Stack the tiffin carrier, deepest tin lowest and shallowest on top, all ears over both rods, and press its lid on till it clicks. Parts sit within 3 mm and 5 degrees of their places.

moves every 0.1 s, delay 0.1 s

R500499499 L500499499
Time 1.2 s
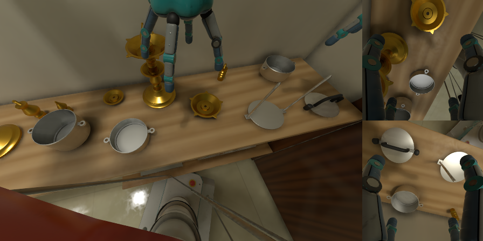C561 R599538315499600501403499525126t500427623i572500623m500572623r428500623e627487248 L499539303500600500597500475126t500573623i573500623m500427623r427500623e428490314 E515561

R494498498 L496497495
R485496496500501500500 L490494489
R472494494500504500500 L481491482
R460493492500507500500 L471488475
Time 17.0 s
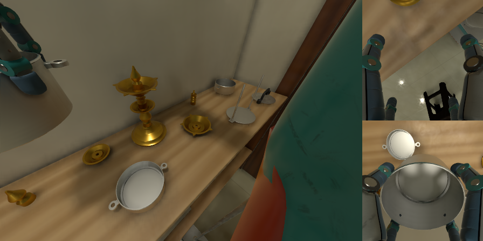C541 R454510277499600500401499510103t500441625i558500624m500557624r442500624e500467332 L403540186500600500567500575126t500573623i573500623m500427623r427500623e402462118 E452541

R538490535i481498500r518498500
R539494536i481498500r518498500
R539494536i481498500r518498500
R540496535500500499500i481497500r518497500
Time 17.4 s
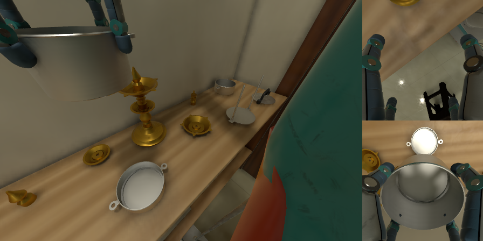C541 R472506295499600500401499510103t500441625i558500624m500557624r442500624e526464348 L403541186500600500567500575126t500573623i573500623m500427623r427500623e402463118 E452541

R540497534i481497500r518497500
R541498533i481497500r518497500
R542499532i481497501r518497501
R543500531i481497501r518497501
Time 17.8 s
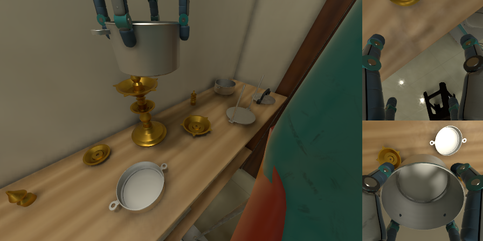C541 R488506309500600500401499510103t500441625i558500623m500557624r442500624e545463352 L403541186500600500567500575126t500573623i573500623m500427623r427500623e402463118 E452541

R543501530i481497500r518497500
R544503529500500500500i481497500r518497500
R545504527i481497500r518497500
R546504526i481497500r518497500
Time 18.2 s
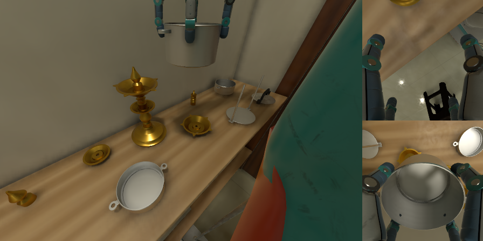C541 R507507323500600500401499510103t500441625i558500623m500557624r442500624e574459349 L403541186500600500567500575126t500573623i573500623m500427623r427500623e402463118 E452541

R546505526i481496500r518496500
R547506524i481496501r518496501
R548507523i481496501r518496501
R548507522i481496501r518496501
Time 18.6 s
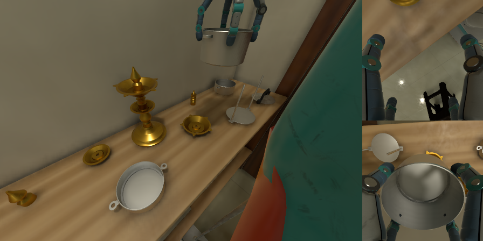C541 R529511336500600500401500510103t500441625i558500623m500557624r442500624e602441328 L403541186500600500567500575126t500573623i573500623m500427623r427500623e402463118 E452541

R548509520i481496500r518496500
R549510519i481496500r518496500
R547512516i481496500r518496500
R542514514i481496500m501484500r518496500
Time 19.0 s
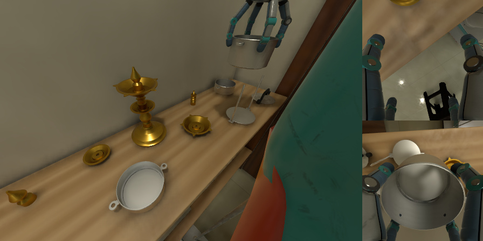C541 R548515344500600500401500510103t500441625i558500623m500557624r442500624e608432315 L403541186500600500567500575126t500573623i573500623m500427623r427500623e402463118 E452541

R531516510i481496500r518496500
R517517505i481496501r518496501
R506513501i481496501m501484501r518496501
R501505500i481496501m501484501r518496501
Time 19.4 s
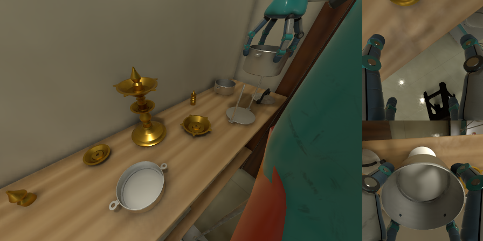C541 R562524348500600500400500510103t500441625i558500623m500557624r442500624e609429311 L403541186500600500567500575126t500573623i573500623m500427623r427500623e402463118 E452541

Ri480496501m501484501r518496501
Ri480496500r518496500
Ri480496500r518496500
R498502501i480496500r518495500
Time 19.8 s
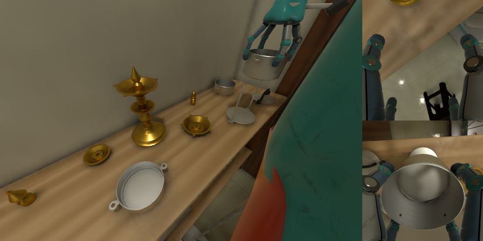C541 R562524349500600501401500510103t500441625i558500624m500557624r442500624e609429311 L403541186500600500567500575126t500573623i573500623m500427623r427500623e402463118 E452541

R496509503i480495500r518495500
R496519504i480495500r518495500
R499528502500501500500i480495500r518495500
R501528500i480495500r518495500
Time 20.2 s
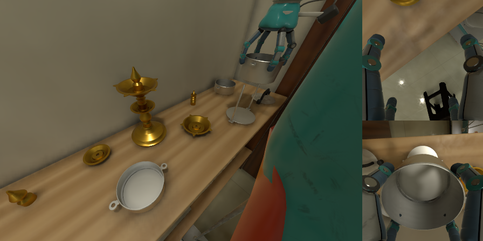C541 R560531350500600500401500510103t500441625i558500624m500557624r442500624e607433318 L403541186500600500567500575126t500573623i573500623m500427623r427500623e402463118 E452541

R501521499i480495501m501485501r518495501
R500512499i480495501m501485501r518495501
R500504500i480495501m501485501r518495501
Ri480495500r518495500
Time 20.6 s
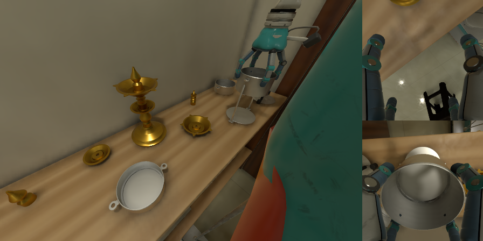C541 R560540350500600500401500511103t500441625i558500624m500558624r442500624e606437322 L403541186500600500567500575126t500573623i573500623m500427623r427500623e402463118 E452541

Ri480495500r518495500
Ri480495500r518495500
R500501500i480495500r518495500
R499505499i480495500r518495500
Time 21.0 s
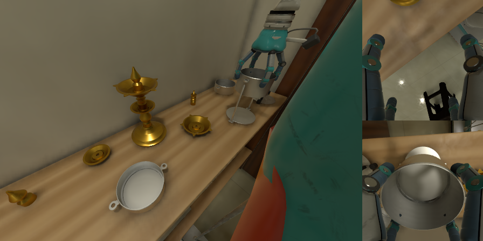C541 R560540350500600500401500511103t500441625i558500624m500558624r442500624e606437322 L403541186500600500567500575126t500573623i573500623m500427623r427500623e402463118 E452541

R500509499i480495500r518495500
R500510500i480495500r518495500
R500514500i480495500r518495500
R500521499t500509500i480495500r518495500
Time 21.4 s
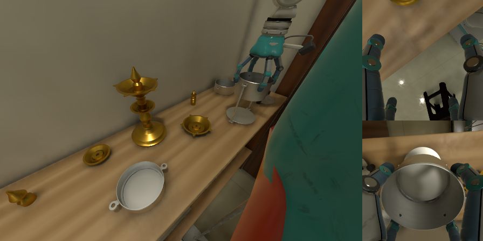C541 R560544350500600501401500511103t500441625i558500624m500558624r442500624e605440325 L403541186500600500567500575126t500573623i573500623m500427623r427500623e402463118 E452541

R501527499i480495501m501485501r518495501
R501531500i480495501m501485501r518494501
R501531500i480494501m501485501r518494501
R501527500501500499500i480494500r518494500
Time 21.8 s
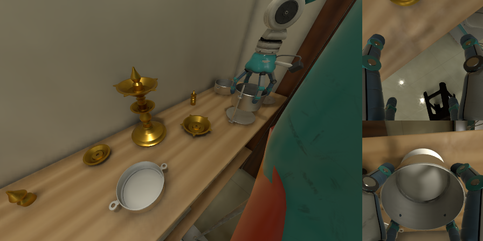C541 R560558350500600500401500511103t500441624i558500624m500558624r442500624e603450331 L403541186500600500567500575126t500573623i573500623m500427623r427500623e402463118 E452541

R500520499i480494500r518494500
R500513499i480494500r518494500
R500507500i480494500r518494500
Ri480494500r518494500
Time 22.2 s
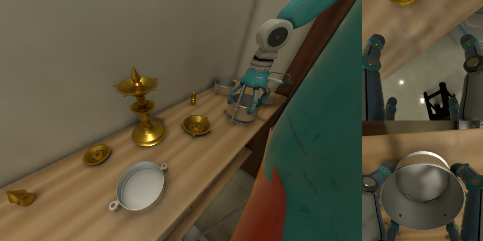C541 R560566350500600501401500511103t500441624i558500624m500558624r442500624e602455334 L403541186500600500567500575126t500573623i573500623m500427623r427500623e402463118 E452541

Ri480494500r518494500
Ri480494500r518494500
Ri480494500r518494500
Rt500504501i490497501m500493501r509497501
Rt500499500i500500501m500500501r500500501
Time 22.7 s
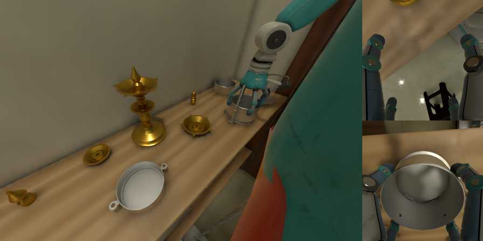C541 R560567350500600501401500511103t500441624i558500624m500558624r442500624e602455334 L403541186500600500567500575126t500573623i573500623m500427623r427500623e402463118 E452541

Rt500498500i501500500m500501500r499500500
Rt500497500i502500500m500503500r498500500
R500499499t500497500i503500500m500503500r497500500
Rt500493500i508500500m500508500r492500500
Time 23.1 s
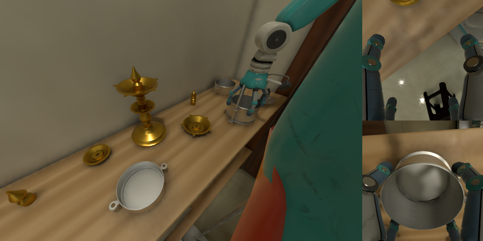C541 R560567350500600501401500511110t500438624i561500624m500561624r439500624e602455334 L403541186500600500567500575126t500573623i573500623m500427623r427500623e402463118 E452541

Rt500492500i511500500m500511500r488500500
Rt500493499m500509499
Rt500495499i505500499m500505499
hold
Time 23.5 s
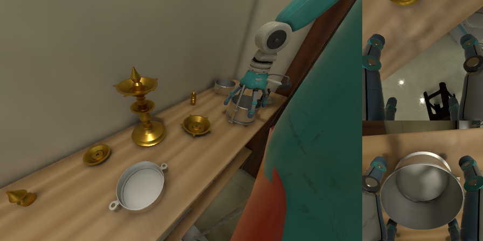C541 R560567350500600501401500511126t500430624i572500624m500571624r428500624e602455334 L403541186500600500567500575126t500573623i573500623m500427623r427500623e402463118 E452541

Rm500501500
Rm500501500
R501494500
R500485500
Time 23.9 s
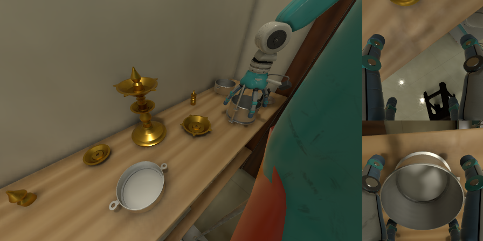C541 R560566350500600501401500511126t500427623i572500623m500573623r427500624e602455334 L403541186500600500567500575126t500573623i573500623m500427623r427500623e402463118 E452541

R500473500
R500461500
R499452502
R500448505499499501500
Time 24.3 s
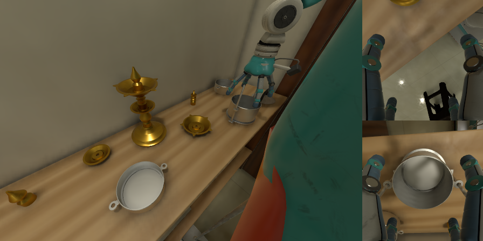C541 R560553350501600501401501511126t500427623i572500623m500573623r427500624e603447330 L403541186500600500567500575126t500573623i573500623m500427623r427500623e402463118 E452541

R500454516e507481481
R500466531
R500483543500499500500
R500502549
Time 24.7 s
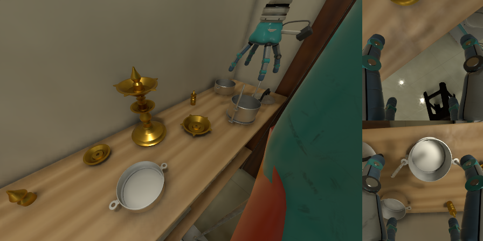C541 R560535362500600501400500509126t500427623i572500623m500573623r427500624e605440324 L403541186500600500567500575126t500573623i573500623m500427623r427500623e402463118 E452541

R499514550499499500500
R500520549500498500500
R500523547
R500525546500499499500
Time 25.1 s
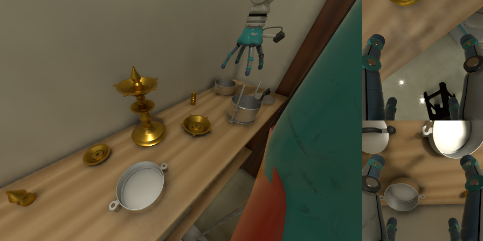C541 R559544384499600500400499507126t500427623i572500623m500573623r427500624e599453335 L403541186500600500567500575126t500573623i573500623m500427623r427500623e402463118 E452541

R500526544500499499500
R500525541501499500500
R501521533
R501515523
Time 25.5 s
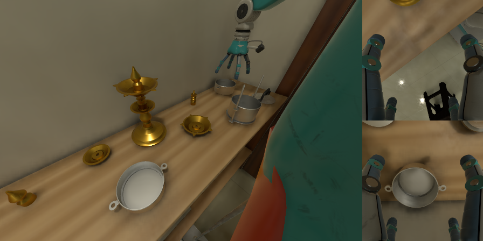C541 R559554400499600499400500506126t500427623i572500623m500573623r427500624e591465343 L403541186500600500567500575126t500573623i573500623m500427623r427500623e402463118 E452541

R501509513
R501503505
hold
hold
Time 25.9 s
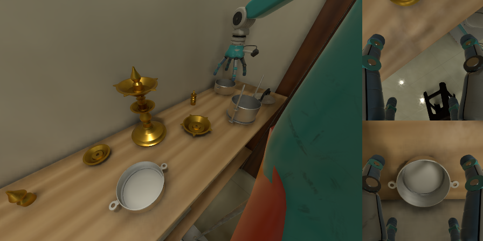C541 R559558405500600499400500506126t500427623i572500623m500573623r427500624e586472345 L403541186500600500567500575126t500573623i573500623m500427623r427500623e402463118 E452541

hold
R497507502
R495516504500499500500
R496524503
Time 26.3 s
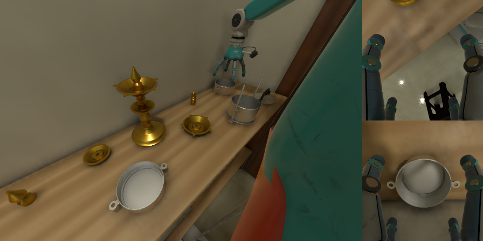C541 R558561406500600500400500506126t500427623i572500623m500573623r427500624e584476346 L403541186500600500567500575126t500573623i573500623m500427623r427500623e402463118 E452541

R497528502501499499500
R499525501
R500518500
R500509500
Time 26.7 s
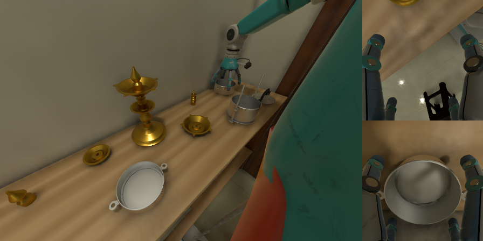C541 R557571407500600500400500505126t500427623i572500623m500573623r427500624e580482347 L403541186500600500567500575126t500573623i573500623m500427623r427500623e402463118 E452541

hold
hold
Rt500505500i495500500m500496500r504500499
Rt500513500i487500500m500488500r512500499
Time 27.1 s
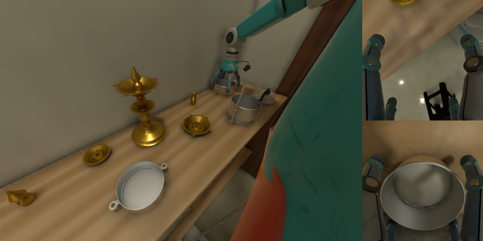C541 R557573407500600500400500505126t500428623i572500623m500573623r427500624e579484347 L403541186500600500567500575126t500573623i573500623m500427623r427500623e402463118 E452541

Rr511500499
Rt500510500i488500500m500490500r510500500
Rt500506500i495500500m500490500r510500500
Rt500501500i501500500m500496499r505500500
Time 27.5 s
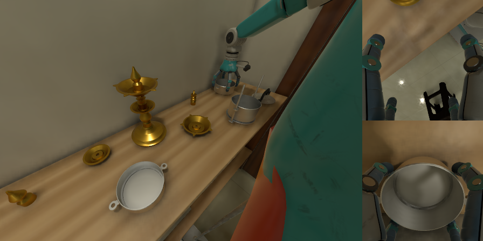C541 R557573407500600500400500505106t500441623i559500623m500560624r440500623e579484347 L403541186500600500567500575126t500573623i573500623m500427623r427500623e402463118 E452541

Rt500496501i495500501m500497501r504500501
Rt500501501i486500501m500490501r510500501
Rt500508502i479500501m500482502r518500501
Rt500510502i479500501m500482501r519500501
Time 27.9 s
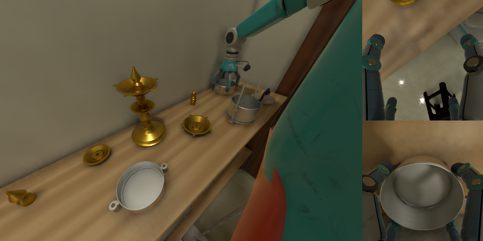C541 R557573407500600500400500505104t500440624i558500623m500557624r442500623e579484347 L403541186500600500567500575126t500573623i573500623m500427623r427500623e402463118 E452541

R501497500i480500500
R501490500t500508501i480500500
R500479499r519500500
R500465498e511474499
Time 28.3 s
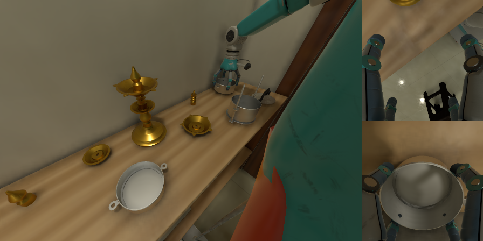C541 R557570407501600500400501505103t500440625i558500623m500557624r442500624e580483347 L403541186500600500567500575126t500573623i573500623m500427623r427500623e402463118 E452541

R500455495500501500500e514468498
R501450490e518465493
R502449485500501501500e521464490
R502451477500502501500
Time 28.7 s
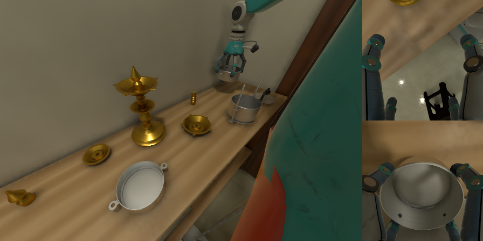C541 R558548403500600501400500506103t500440624i558500623m500557624r442500624e589465344 L403540186500600500567500575126t500573623i573500623m500427623r427500623e402463118 E452541

R502455470
R502462463499501500500
R502468457499501501500
R502476452499501501500
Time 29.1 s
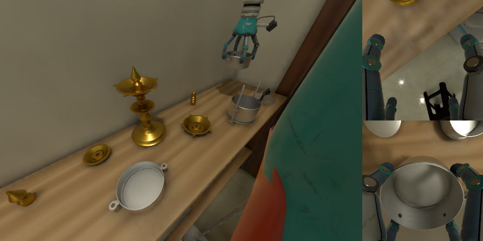C541 R558533389500600501400500508103t500440624i558500623m500557624r442500624e597453337 L403541186500600500567500575126t500573623i573500623m500427623r427500623e402463118 E452541

R502482450
R502487448499502500500
R503490447
R503493449
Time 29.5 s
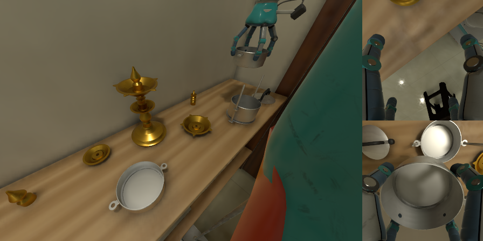C541 R560526364500600500400500510103t500440624i558500623m500557624r442500624e607437321 L403541186500600500567500575126t500573623i573500623m500427623r427500623e402463118 E452541

R502496455500501501500
R501504469
R501511484499500500500
R501508495
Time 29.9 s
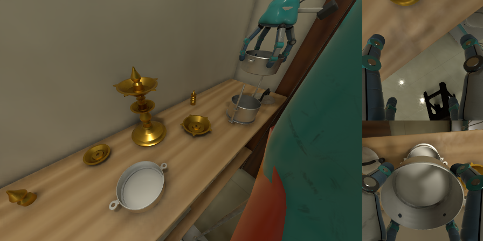C541 R561528350500600501401500511103t500440624i558500623m500557624r442500624e608432315 L403541186500600500567500575126t500573623i573500623m500427623r427500623e402463118 E452541

R500502499
hold
hold
R500507500500499500500
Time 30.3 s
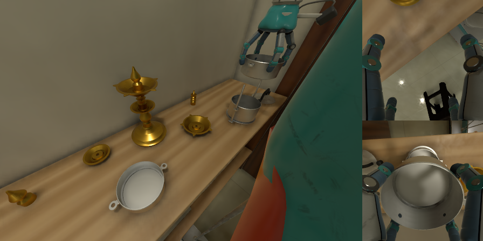C541 R561528350500600500401500511103t500440624i558500623m500557624r442500624e608432315 L403541186500600500567500575126t500573623i573500623m500427623r427500623e402463118 E452541

R499517500500498500500
R499524500500497499500
R500527500500497499500
R501522499
